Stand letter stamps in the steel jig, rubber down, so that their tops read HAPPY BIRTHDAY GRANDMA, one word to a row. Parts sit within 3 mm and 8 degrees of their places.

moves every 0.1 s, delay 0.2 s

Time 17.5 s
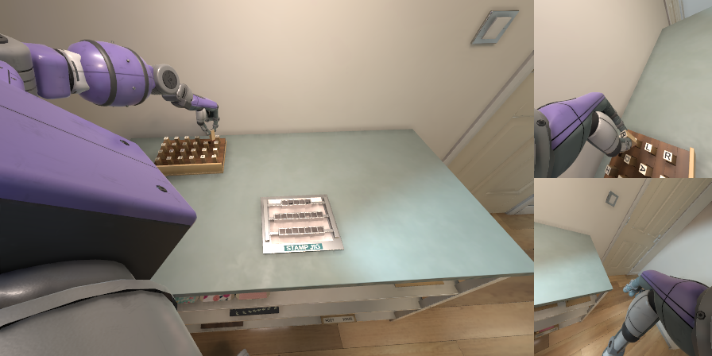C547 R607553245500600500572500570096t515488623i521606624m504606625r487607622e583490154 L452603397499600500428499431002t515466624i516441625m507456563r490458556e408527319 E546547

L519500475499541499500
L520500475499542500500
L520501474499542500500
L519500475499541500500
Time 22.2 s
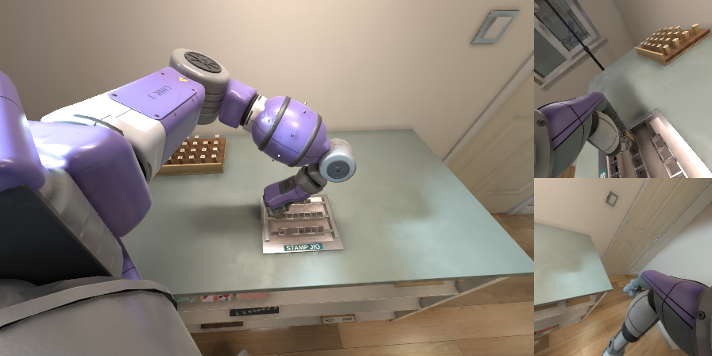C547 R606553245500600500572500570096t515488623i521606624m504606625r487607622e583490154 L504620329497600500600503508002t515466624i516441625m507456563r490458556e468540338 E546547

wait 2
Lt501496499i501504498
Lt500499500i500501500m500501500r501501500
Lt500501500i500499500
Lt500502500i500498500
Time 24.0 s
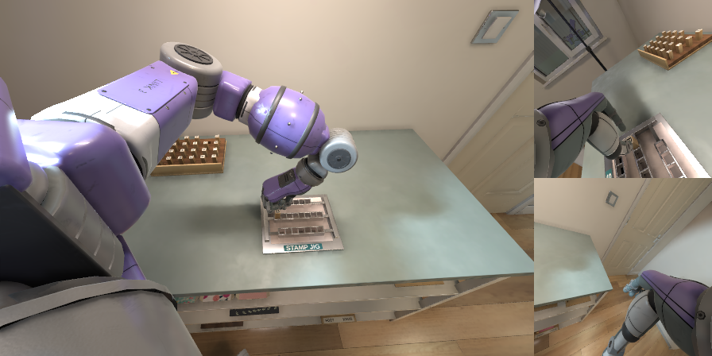C547 R606553245500600500572500570096t515488623i521606624m504606625r487607622e582490154 L504613330500600500599500512009t515470624i515435625m507457572r490460565e465538339 E546547

L481495520499465492500
L479498522498460493500m500499501e460496494
L477499524498457493500e458495491
L477500525499456494500e462496490
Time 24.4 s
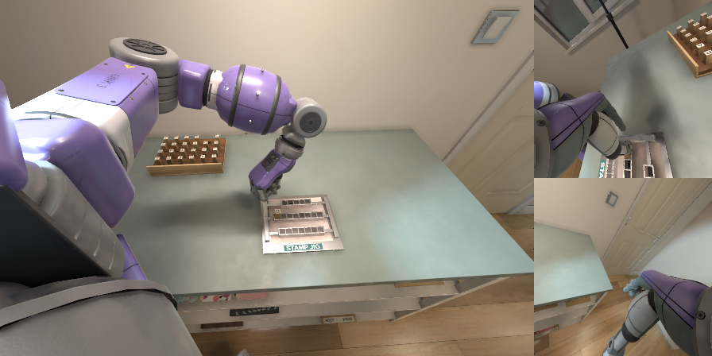C547 R607553245500600500572500570096t515488623i521606624m504606625r487607622e583490154 L496609338513599502578488561009t515470624i515435625m507457574r490460566e444535338 E546547

L478501524498458497500
L479500524496460500500
L479500524495462503500
L479500525494462505500
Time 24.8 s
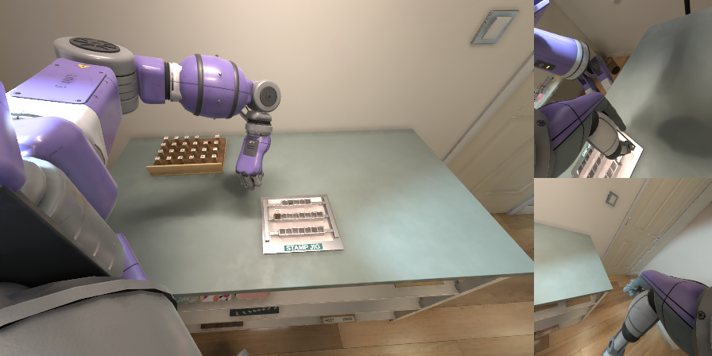C547 R607553245500600500572500570096t515488623i521606624m504606625r487607622e583490154 L486609349514599508525488596010t515470624i515435625m506456574r490460566e431535334 E546547

L480500525493464505500
L480500526493465505500
L479500525495464504500
L479500525497463503500
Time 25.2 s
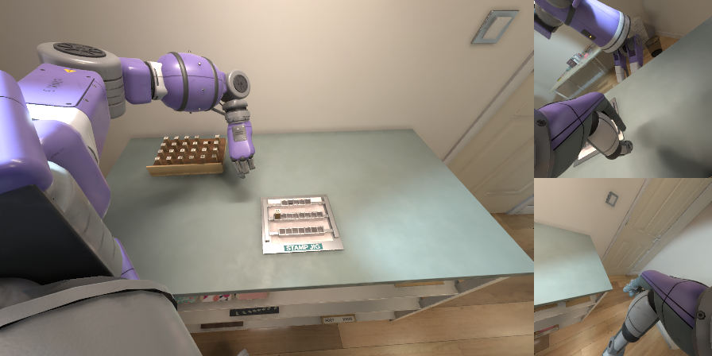C547 R607553245500600500572500570096t515488623i521606624m504606625r487607622e583490154 L477609360503600503470498596010t515470624i515435625m506456574r490460566e428536332 E546547

L478500525498462501500
L478500524499461500500
L478500525500460500500
L478500525501460500500
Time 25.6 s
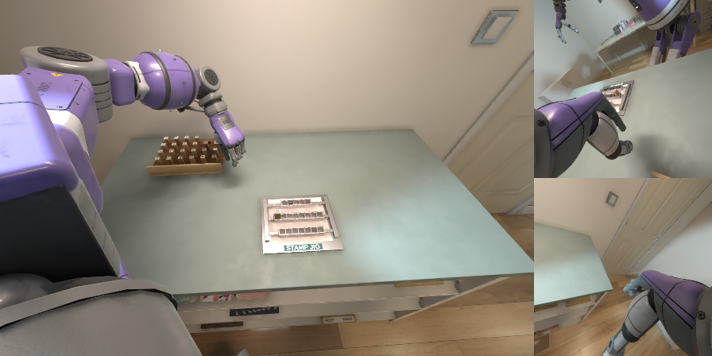C547 R607553245500600500572500570096t515488623i521606624m504606625r487607622e583490154 L467609371500600499423500563010t515470624i515435625m506456574r490460566e421536329 E546547

L478500525501460500500
L479500524501460500500
L479500524500460500500
L478500524500460500500
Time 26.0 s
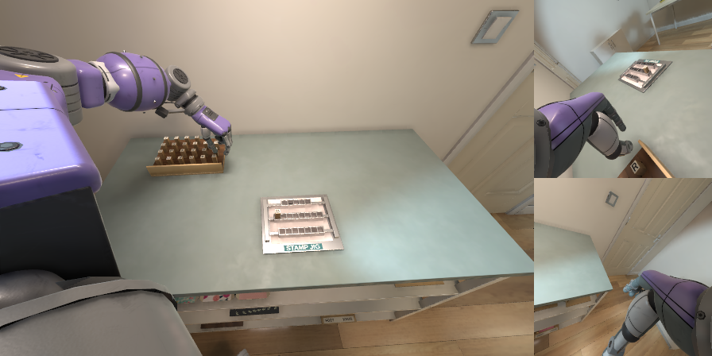C547 R607553245500600500572500570096t515488623i521606624m504606625r487607622e583490154 L459609381500600500401500515010t515470624i515435625m506456574r490460566e415534325 E546547

L478500524501460500500
L478500525501460500500
L479500525500460500500
Re500500499 L479500525500460500500e494500494
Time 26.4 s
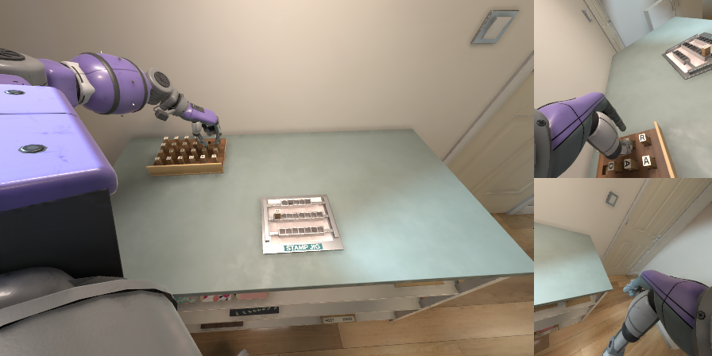C547 R607553245500600500572500570096t515488623i521606624m504606625r487607622e583490154 L448609393500600500414500450010t515470624i515435625m506456574r490460566e407531319 E546547

L479502524501460501500
L481503524501461501500
L481507522501463501500
L482510522501466500500
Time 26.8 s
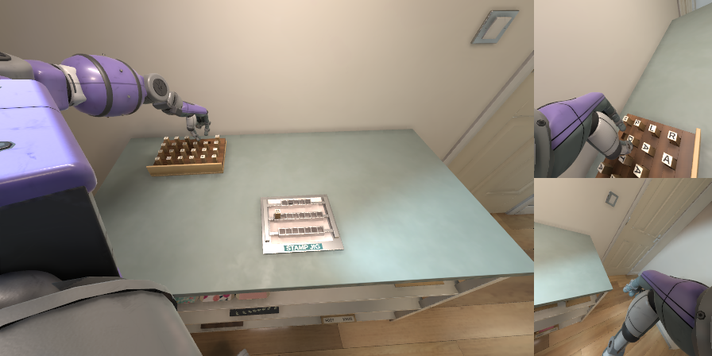C547 R607553245500600500572500570096t515488623i521606624m504606625r487607622e583490154 L439609403500600499457499410010t515470624i515435625m506456574r490460566e406531318 E546547

L484512519500470500500
L489510514500478501500
L493507509500485502500
L496505505500492501500
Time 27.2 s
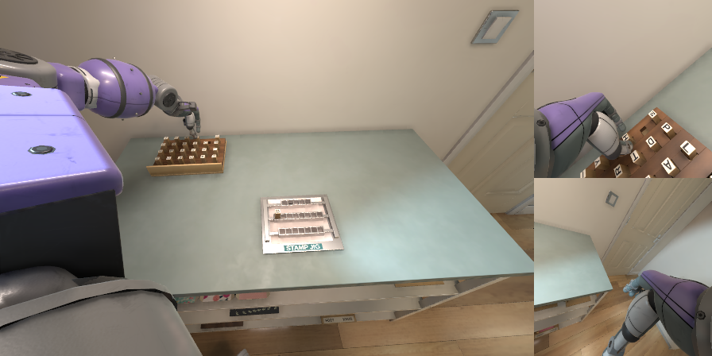C547 R607553245500600500572500570096t515488623i521606624m504606625r487607622e583490154 L432613410501600500496500400010t515470624i515435625m506456574r490460566e410533321 E546547

L498502502500497501500
hold
hold
hold
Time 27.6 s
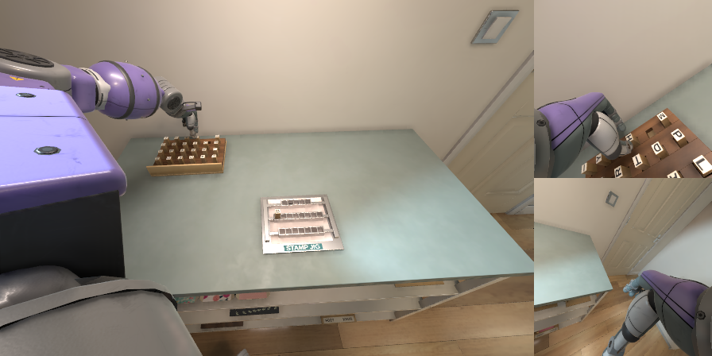C547 R607553245500600500572500570096t515488623i521606624m504606625r487607622e583490154 L431615412500600500507500400010t515470624i515435625m506456574r490460566e412535323 E546547

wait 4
L501506500
L501512500
L500513500
L500510500t500498500i500503500
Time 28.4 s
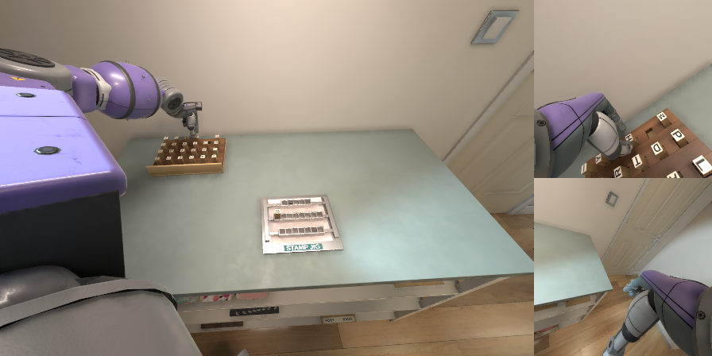C547 R607553245500600500572500570096t515488623i521606624m504606625r487607622e583490154 L431616412500600500506500400010t515470624i515435625m506456574r490460566e413535324 E546547

L500505500t500496500i500505500
hold
Lt500496500i501505500
Lt501500500i500502500
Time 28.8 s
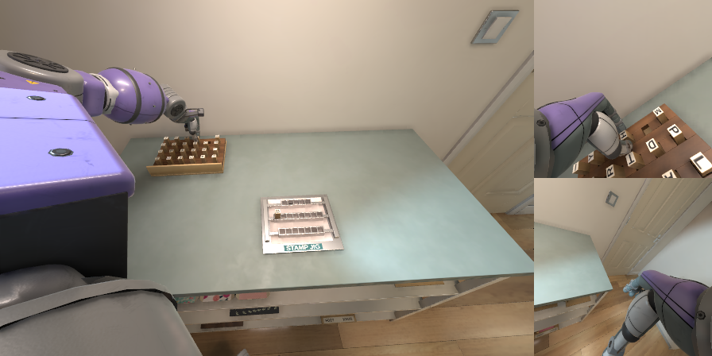C547 R607553245500600500572500570096t515488623i521606624m504606625r487607622e583490154 L431620412500600500507500400006t515468624i515438626m506456574r490460566e414536324 E546547

Lt501496499i501506498m500500499r500500499
L500499500t501492498i501509497m500500497r500500497
L500493500i501508497
L500484500t500491498i501507498m500500497r500500497
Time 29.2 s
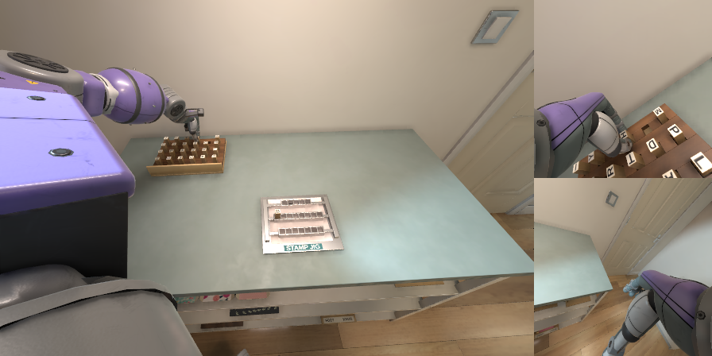C547 R607553245500600500572500570096t515488623i521606624m504606625r487607622e583490154 L431620412500600500507500400004t515467624i516441626m506456574r490460566e414536324 E546547

L500474500m500500497r500500497
L501469499m500500497r500500497
L507474493500504500500m500500497r500500497
L515481487500509500500
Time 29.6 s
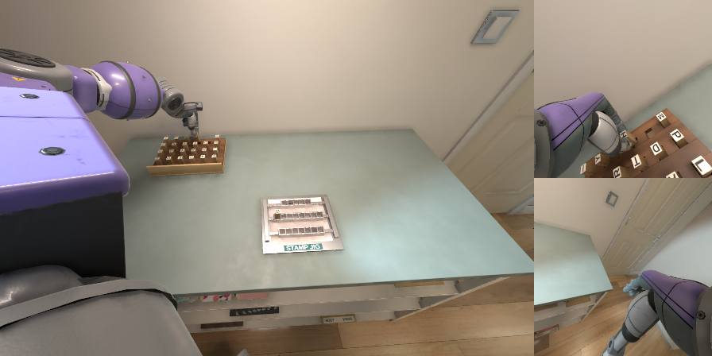C547 R607553245500600500572500570096t515488623i521606624m504606625r487607622e583490154 L431613412500600500507500400002t515466624i516441625m506456570r490460562e412534323 E546547

L525488478500514500500m500500497r500499497
L533493472500518499500
L539496466500522499500
L543498462499524500500m500500497r500499499e489498490
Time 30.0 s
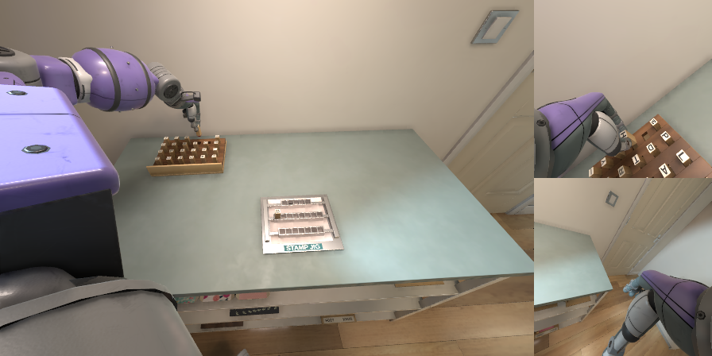C547 R607553245500600500572500570096t515488623i521606624m504606625r487607622e583490154 L439604405499600500491500400002t515466624i516441625m506456567r490459558e405530317 E546547

L544500461499525500500
L545501461499525499500
L546501460499526499500m500499499r499499499
L545501461499525500500
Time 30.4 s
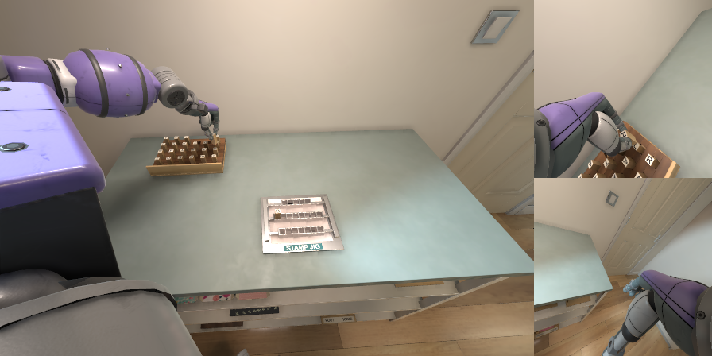C547 R606553245500600500572500570096t515488623i521606624m504606625r487607622e583490154 L457603389499600500457500410002t515466624i516441625m507456564r490458557e402528313 E546547

L544500461499525500500
L544500461499525499500
L544501461499525499500
L545501461500525500500
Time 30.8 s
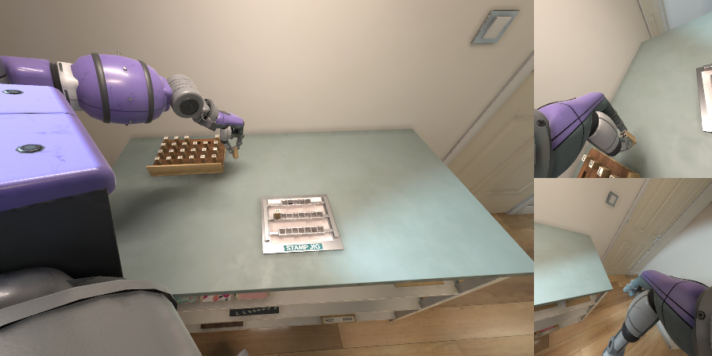C547 R606553245500600500572500570096t515488623i521606624m504606625r487607622e583490154 L477603372499600500426500433003t515466624i516441625m507455563r489457556e403529315 E546547

L545503461500525500500
L543504462499524499500
L539505466499522499500
L535507469500519500500
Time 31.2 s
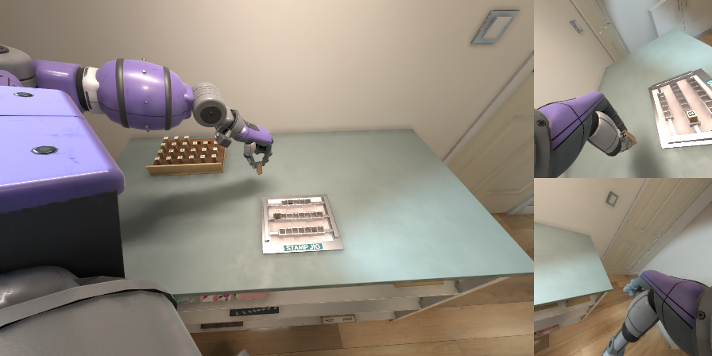C547 R606553245500600500572500570096t515488623i521606624m504606625r487607622e583490154 L497604355500600500406500465003t515466624i516441625m507455563r489457556e410532321 E546547

L527506477500515500500e518507513
L519505484499511500500e515503510
L510503491
L504502496500502500500
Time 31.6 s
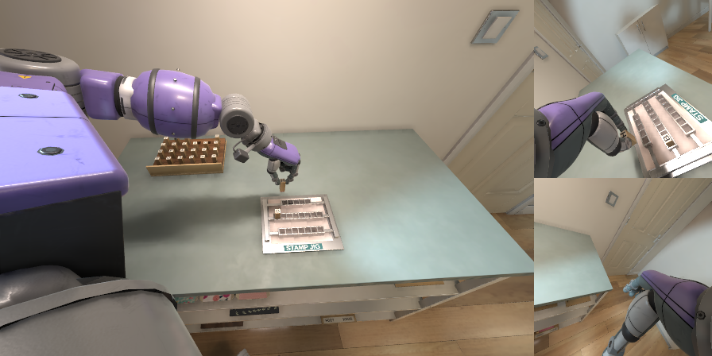C547 R607553245500600500572500570096t515488623i521606624m504606625r487607622e583490154 L510606343500600500400500491003t515466624i516441625m507455563r489457556e418536327 E546547

hold
L500500500
hold
hold
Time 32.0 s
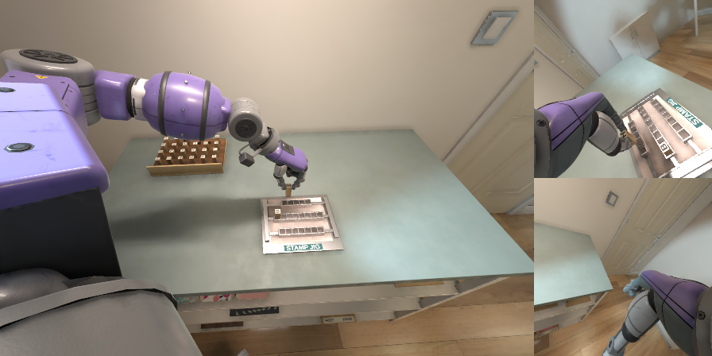C547 R607553245500600500572500570096t515488623i521606624m504606625r487607622e583490154 L512607341500600500400500494003t515466624i516441625m507455563r489457556e419536328 E546547

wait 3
L498502500
L496506499
L496511499
L498514499
L499515499
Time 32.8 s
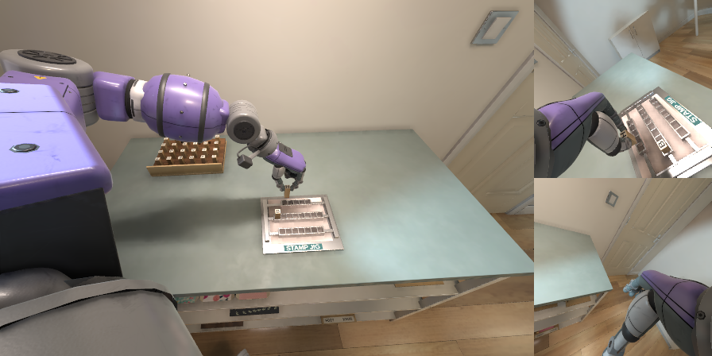C547 R607553245500600500572500570096t515488623i521606624m504606625r487607622e583490154 L511610341500600500400500494003t515466624i516441625m507455563r489457556e419536327 E546547

L499515500
L500513500
L500510500
L500509500
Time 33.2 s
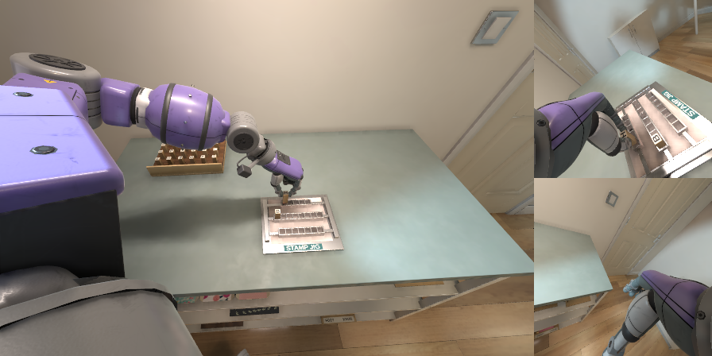C547 R607553245500600500572500570096t515488623i521606624m504606625r487607622e583490154 L511615341500600500400500494003t515466624i516441625m507455563r489457556e420538328 E546547

L500508500t502492498
L500507500
L500505500
hold
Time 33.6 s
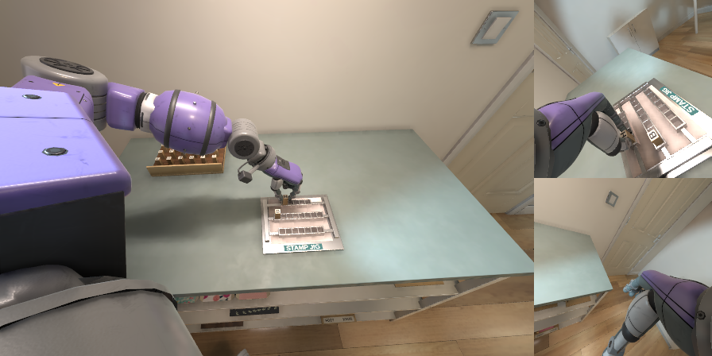C547 R607553245500600500572500570096t515488623i521606624m504606625r487607622e583490154 L511620341500600500400500494003t516466624i516441625m507455563r489457556e421539328 E546547

hold
Lt501494498i501506498
Lt500498499i500502499
Lt500501500i500499500
Lt500501500i500499500
Lt500502500i500498500
Lt500502500i499498500
Lt500503500i499496500
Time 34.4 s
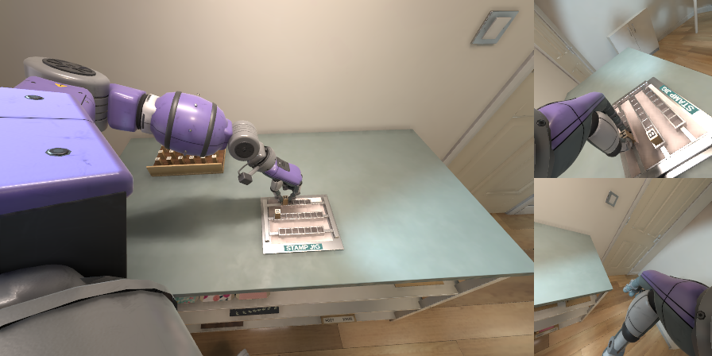C547 R607553245500600500572500570096t515488623i521606624m504606625r487607622e583490154 L511620341500600500400500494005t515467624i516440625m507455563r489457556e421540328 E546547

Lt500503500m500501503r500501503
Li500498500r501502506
Lm500501507r501503507
L500498500m500500504r500501506
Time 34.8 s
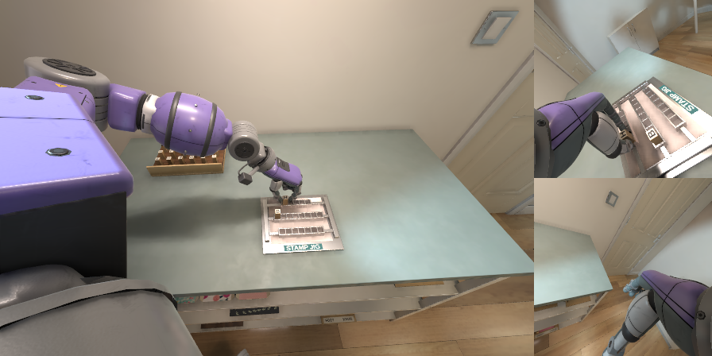C547 R607553245500600500572500570096t515488623i521606624m504606625r487607622e583490154 L511620341500600500400500494010t515470624i515436625m507455564r489458557e421540328 E546547

L500488500m500500503r500500504
L499477501500499500500m500500502
L492477506500496500500
L483482512500493500500m500500502r500500501
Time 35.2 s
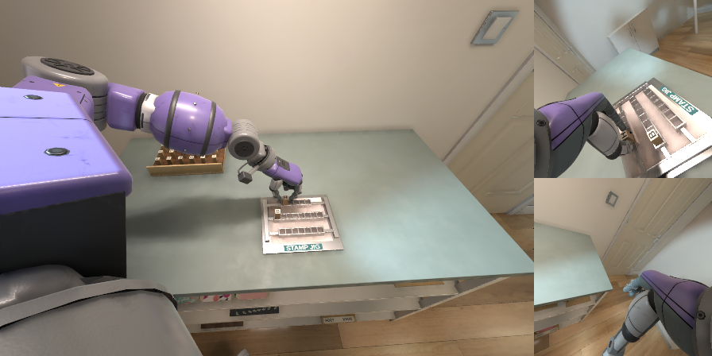C547 R607553245500600500572500570096t515488623i521606624m504606625r487607622e583490154 L511617341500600500400500494010t515471624i515435625m507456569r490460565e420538328 E546547

L473488519500488500500m500500502
L465493525500484500500
L457496531500480500500m499500502
L453498534500478500500m499500502
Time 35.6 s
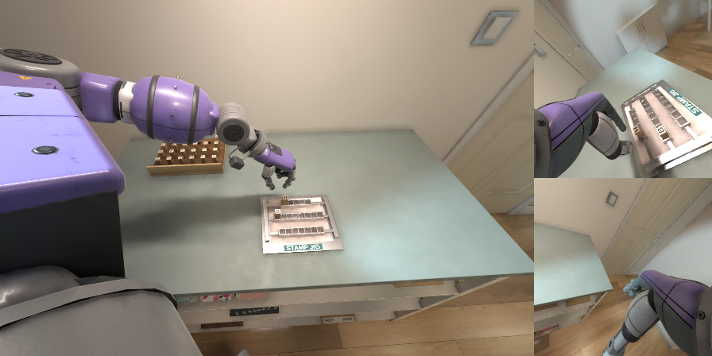C547 R607553245500600500572500570096t515488623i521606624m504606625r487607622e583490154 L504610346500600500401500483010t515471624i515435625m507456571r490460566e414535324 E546547

Re500500501 L452500534500478500500e480492481
L452500534500478500500
L453500534500478500500m500500501
L451501535500478501500
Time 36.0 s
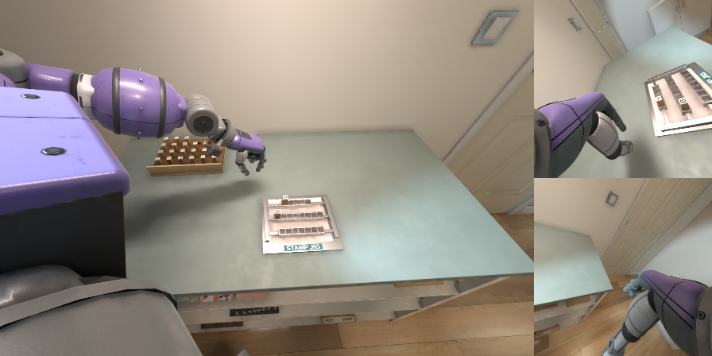C547 R607553245500600500572500570096t515488623i521606624m504606625r487607622e583490154 L482609361500600500413500450010t515471624i515435625m506456573r490460566e402529314 E546547

L452500534500478501500
L452500534501478500500
L451500535501478500500e496499495
L453500533500478500500e498503498
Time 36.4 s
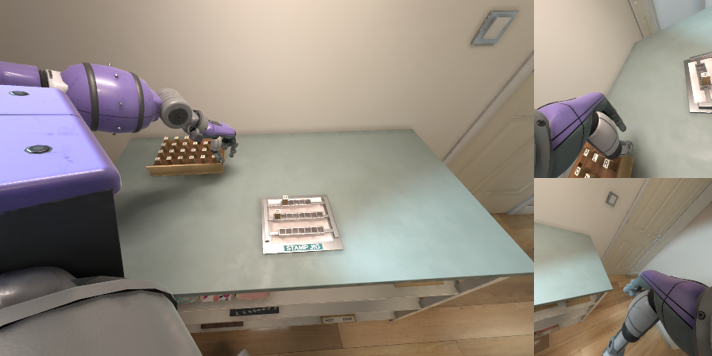C547 R607553245500600500572500570096t515488623i521606624m504606625r487607622e583490154 L461609376500600499435500424010t515471624i515435625m506457574r490460566e399526310 E546547

L452500534500477501500
L453501534500478501500
L453503535500478501500
L453506534501479501500
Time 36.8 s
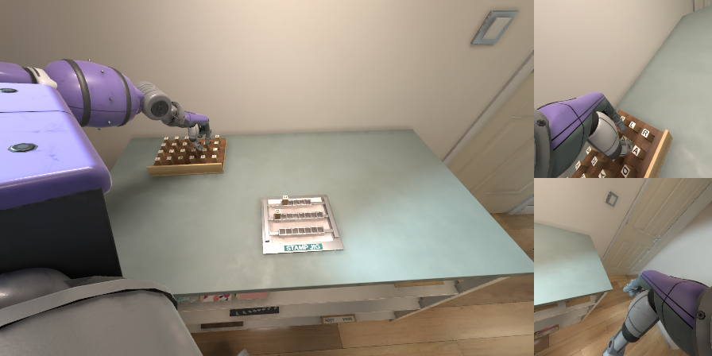C547 R607553245500600500572500570096t515488623i521606624m504606625r487607622e583490154 L440609391500600499464499407010t515471624i515435625m506457574r490460566e400528310 E546547

L457509531501481501500
L461511528501482500500
L472511521501486500500
L481509515500491501500
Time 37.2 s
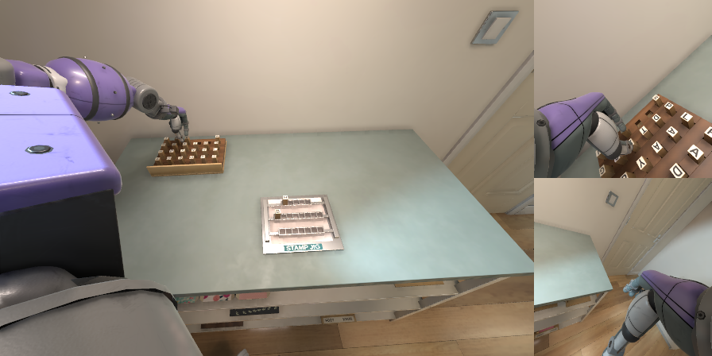C547 R607553245500600500572500570096t515488623i521606624m504606625r487607622e583490154 L422611404500600499491500400010t515471624i515435625m506457574r490460566e403530315 E546547

L489505509500495501500
L495503504
hold
hold
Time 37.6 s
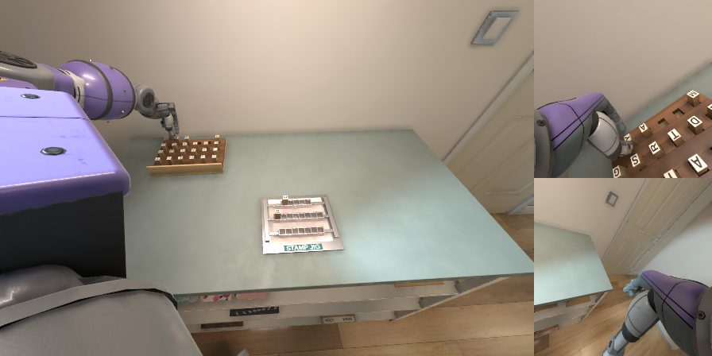C547 R607553245500600500572500570096t515488623i521606624m504606625r487607622e583490154 L412615410500600500506499400010t515471624i515435625m506457574r490460566e408533320 E546547

L500500500
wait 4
L500506500
L500511501
L500512501
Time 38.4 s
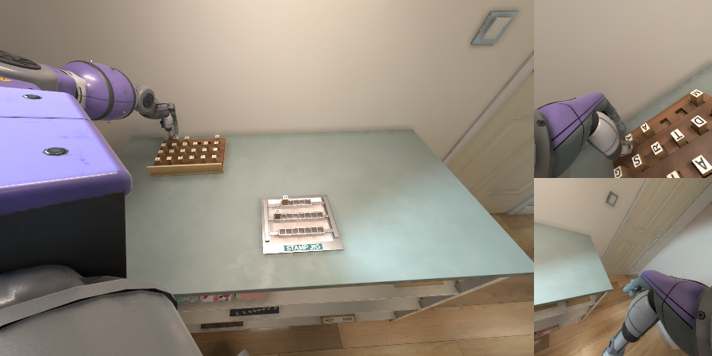C547 R607553245500600500572500570096t515488623i521606624m504606625r487607622e583490154 L412615411500600500506500400010t515471624i515435625m506457574r490460566e409534320 E546547

L500510500t500498500i500503500
Lt500496500i500505500
Lt500496500i500505500
Lt499496500i500505500
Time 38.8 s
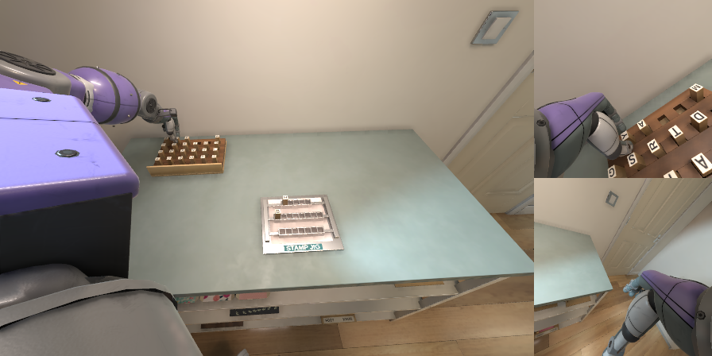C547 R607553245500600500572500570096t515488623i521606624m504606625r487607622e583490154 L412620411500600500506500400009t515471624i515436625m506457574r490460566e411535322 E546547

Lt499500500i500502500
Lt500496499i501506498m500500499r500500499
Lt501492498i501508497m500500497r500500497
L500493500t501491497
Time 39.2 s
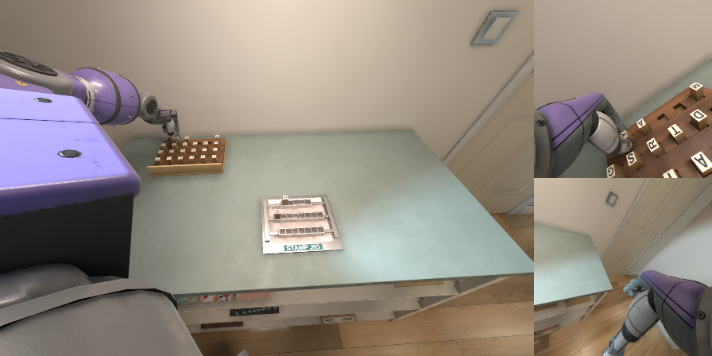C547 R607553245500600500572500570096t515488623i521606624m504606625r487607622e583490154 L412620411500600500506500400004t515468624i516441626m506456574r490460566e411535322 E546547

L500484500t501490497i501507498m500500497r500500497
L500474500m500500497r500500497
L502470499t501492498m500500497
L509473494500503500500m500500497r500500497
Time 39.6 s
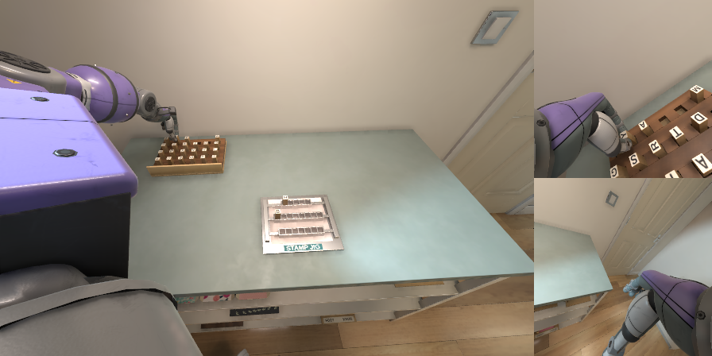C547 R607553245500600500572500570096t515488623i521606624m504606625r487607622e583490154 L412615411500600500506500400002t515466624i516442625m506456571r490460562e408533320 E546547

L519482488500507500500
L531488480500511500500m500500497r500499497e484495485
L541493474500515500500
L549496469499518499500
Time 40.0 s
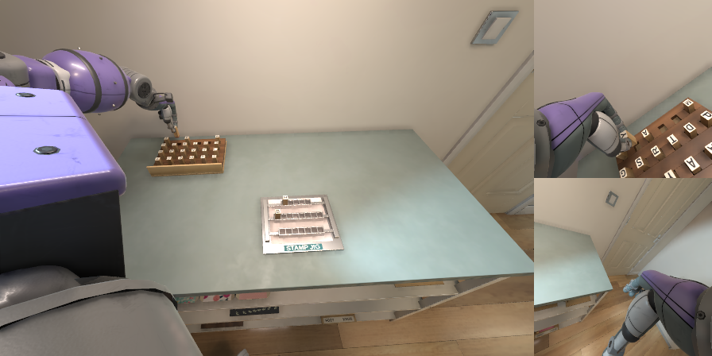C547 R607553245500600500572500570096t515488623i521606624m504606625r487607622e583490154 L418605407500600500500500400002t515466624i516442625m506456568r490459559e402529314 E546547

L553499465499519499500m500500497r500499498
L555500464500520500500
L555500464500520500500
L556501464499521499500t502492498m500499498r500499499
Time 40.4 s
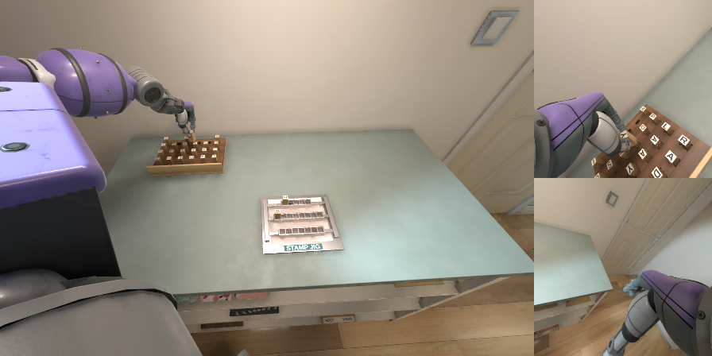C547 R607553245500600500572500570096t515488623i521606624m504606625r487607622e583490154 L439603394500600500473500404002t515466624i516442625m506456565r490458557e399527309 E546547

L556501464499521499500e503504504
L556501464499521500500e505507507
L555500464499520500500
L555500464499520500500
